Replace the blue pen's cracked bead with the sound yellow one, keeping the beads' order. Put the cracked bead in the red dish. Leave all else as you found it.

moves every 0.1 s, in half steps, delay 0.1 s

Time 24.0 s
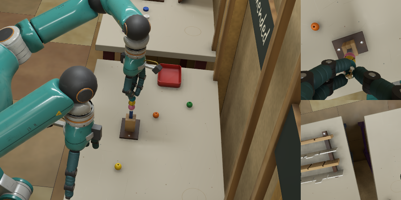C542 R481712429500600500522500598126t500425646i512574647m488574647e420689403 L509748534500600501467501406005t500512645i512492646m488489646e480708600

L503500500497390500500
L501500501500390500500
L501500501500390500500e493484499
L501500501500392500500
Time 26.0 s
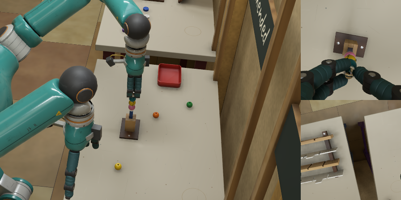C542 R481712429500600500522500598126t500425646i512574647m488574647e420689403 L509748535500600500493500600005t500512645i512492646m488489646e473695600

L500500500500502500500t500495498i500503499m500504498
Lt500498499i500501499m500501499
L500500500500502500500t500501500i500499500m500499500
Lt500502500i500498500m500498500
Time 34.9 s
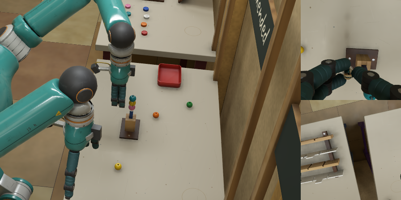C542 R481712429500600500522500598126t500425646i512574647m488574647e420689403 L498753526501600500508500600004t500511646i512491646m488487647e473694597

L472592477499522501500
L480592484500522500500
L487586491500520500500i500504498m500509496e521526487
L494568497500514500500e515520490
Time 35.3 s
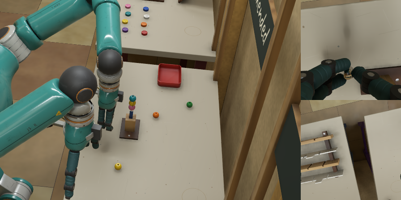C542 R481712429500600500522500598126t500425646i512574647m488574647e420689403 L491772521500600500524500597004t500511646i512491646m488487647e479700593

L499548499500508500500
L500524500
L500508500
hold
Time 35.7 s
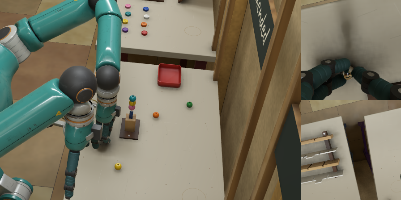C542 R481712429500600500522500598126t500425646i512574647m488574647e420689403 L490783521500600501531499595005t500511646i512491646m488487646e481703591

hold
L500502500
L500506500
L500510500
L500512500
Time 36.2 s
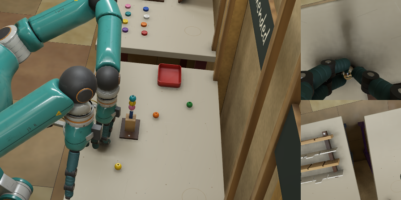C542 R481712429500600500522500598126t500425646i512574647m488574647e420689403 L491784521500600500531500595005t500511646i512491646m488487646e481704591

L500510500
L500500500
hold
hold
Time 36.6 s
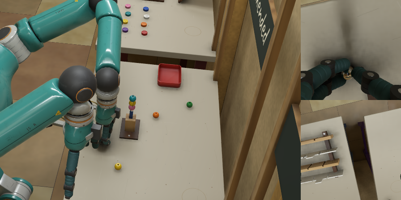C542 R481712429500600500522500598126t500425646i512574647m488574647e420689403 L491785521500600501531499595004t500510645i512491646m488487646e482704591

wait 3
Lt500493498i500504499m500507498
Lt500498499i500501499m500502499
L500500500500502500500t500501500i500499500m500499500
Lt500502500i500498500m500498500
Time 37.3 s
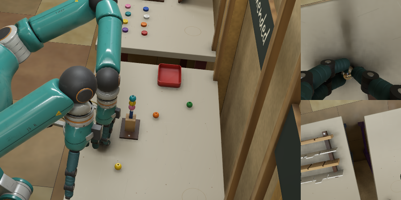C542 R481712429500600500522500598126t500425646i512574647m488574647e420689403 L491785521500600500531500595005t500511646i512490647m488486647e482704591

Lt500503500i500497500m500497500
L500498500t500504500i500496500m500496500
L499482501t500512500i500488500m500490500
L500460500499498501500t500510500i500490500m500493500
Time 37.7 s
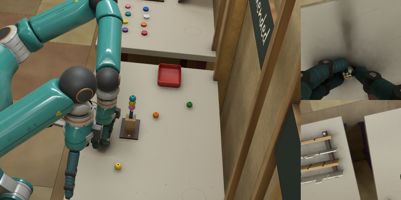C542 R481712429500600500522500598126t500425646i512574647m488574647e420689403 L491785521500600501532499595011t500514646i512488646m488483647e482704591

L503436500500492500500i500493500m500497500
L504420504500484500500t500502500
L512410511500478500500
L520408516500476500500
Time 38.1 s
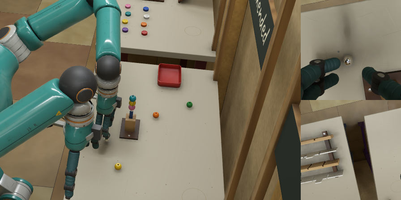C542 R481712429500600500522500598126t500425646i512574647m488574647e420689403 L491772521500600500526500597028t500523646i512478646m488477647e479700593

L532410524500476500500e476472514
L542418531500476500500e478476515
L551430539500476500500
L557444545500478500500
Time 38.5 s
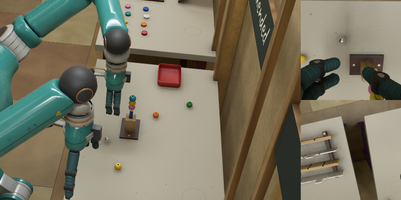C542 R481712429500600500522500598126t500425646i512574647m488574647e420689403 L497753526500600500508500600028t500523646i512478647m488478647e474694597

L552468541501482499500
L541492530501486499500
L523518516
L507538507
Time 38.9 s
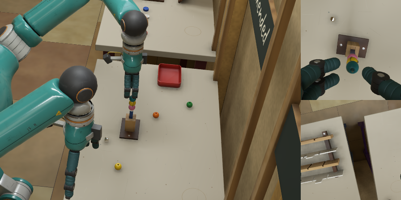C542 R481712429500600500522500598126t500425646i512574647m488574647e420689403 L508745535500600500494500600028t500523646i512478647m488478647e472694600

L501538501500500500500
L500528500
L499514499
L499506499
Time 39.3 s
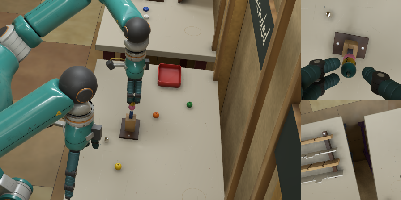C542 R481712429500600500522500598126t500425646i512574647m488574647e420689403 L509752535500600500493500600028t500523646i512478647m488478647e474697601

hold
hold
Lt500495500i500504500m500505500
Lt500494500i500505500
Lm500505500
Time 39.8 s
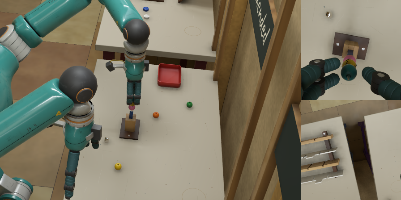C542 R481712429500600500522500598126t500425646i512574647m488574647e420689403 L509753535500600500493500600027t500522646i512479646m488478647e474697601

Lt500494500i500505500m500506500
Lt500494500i500505500m500505500
Lt500494500i500505500m500506500
Lt500500499i500505500m500500499
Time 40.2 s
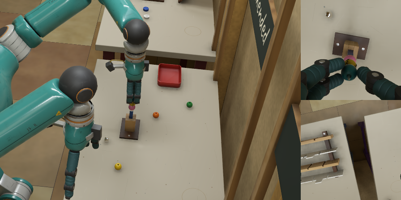C542 R481712429500600500522500598126t500425646i512574647m488574647e420689403 L509753535500600500493500600015t500516646i512485647m488484647e474697601

Lt500496498i500502499m500504498
Lt500492496i500504498m500507497
Li500503498
L500498500m500506498
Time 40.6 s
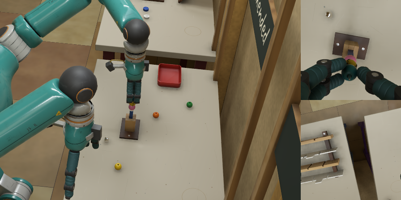C542 R481712429500600500522500598126t500425646i512574647m488574647e420689403 L509753535500600500493500600013t500516646i512486647m488484647e474697601

L500482500t500493498
L500464500
L500450497
L501448493
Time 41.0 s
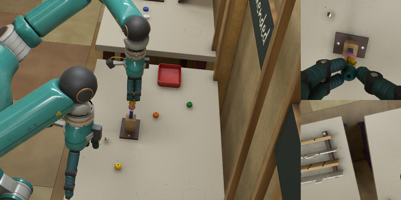C542 R481712429500600500522500598126t500425646i512574647m488574647e420689403 L509749535500600500493500600013t500515646i512486646m488484647e473696601

L506460481
L512480467501502501500
L517512450e514494450
L519542439500502500500
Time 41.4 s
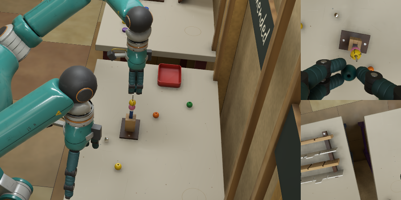C542 R481712429500600500522500598126t500425646i512574647m488574647e420689403 L510741531500600500494500600013t500515646i512486646m488484647e474693595

L521562437500504497500
L519576441
L518584448500504500500
L515586454
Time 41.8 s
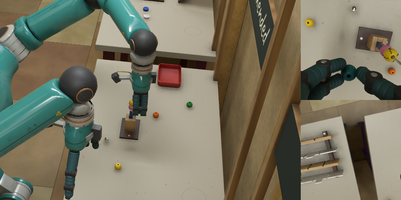C542 R481712429500600500522500598126t500425646i512574647m488574647e420689403 L514753518500600501496499600013t500515646i512486646m488484647e479696583

L513590460499504499500
L510592469499504499500
L508584480
L505574489500502500500
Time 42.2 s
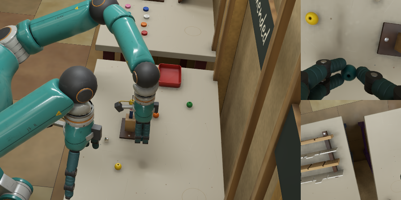C542 R481712429500600500522500598126t500425646i512574647m488574647e420689403 L517772510500600501499499600013t500515646i512486646m488484647e485704575

L501552496e507516493
L499532499
L497512500
L499504501
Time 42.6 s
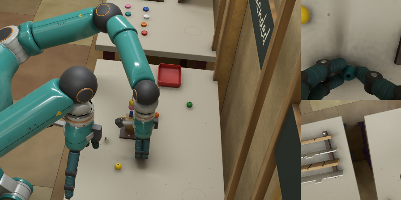C542 R481712429500600500522500598126t500425646i512574647m488574647e420689403 L518784508500600501500499600013t500515646i512486646m488484647e487709573

hold
hold
L500502500500502500500t500496499i500502499m500503499
Lt500501500i500501500m500501500
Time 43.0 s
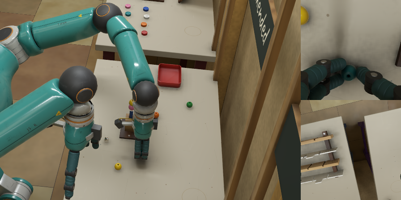C542 R481712429500600500522500598126t500425646i512574647m488574647e420689403 L518785508500600501500499600013t500515646i512486646m488484647e487709573

Lt500502500i500498500m500498500
L501500501499502501500t500503500i500497500m500497500
Lt500503500i500495500m500496500
L500496500500500500500t500507500i500493500m500494500
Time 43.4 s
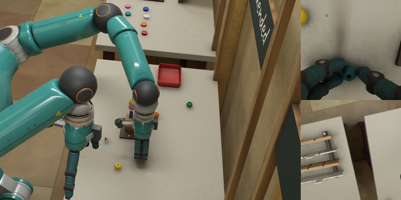C542 R481712429500600500522500598126t500425646i512574647m488574647e420689403 L518785508500600500501500600017t500517646i512484646m488482647e487709573

L499480499i500495500m500496500
L500460500t500504499
L500436503500498500500
L499418507500496500500
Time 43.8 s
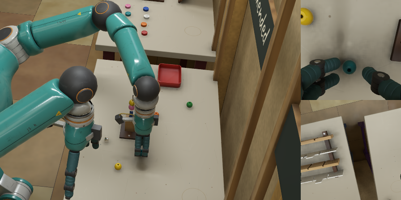C542 R481712429500600500522500598126t500425646i512574647m488574647e420689403 L518779508500600500501500600028t500523646i512479646m488478647e486708574

L493408516500496500500
L490406529500496500500
L486408542500496500500
L483414553500494500500
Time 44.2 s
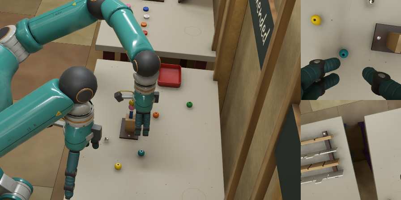C542 R481712429500600500522500598126t500425646i512574647m488574647e420689403 L516759513500600500498500600028t500523645i512478646m488478647e482700578

L481426564
L478438573500496500500
L476462573501496501500e469482562
L478484564501496501500
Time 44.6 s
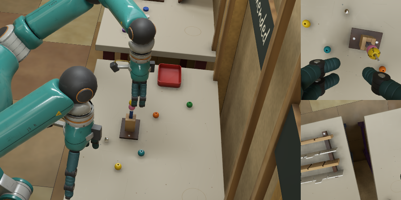C542 R481712429500600500522500598126t500425646i512574647m488574647e420689403 L512744527501600499495501600028t500524645i512478646m488478647e476694590

L487514543
L495538523
L499554507
L500556500
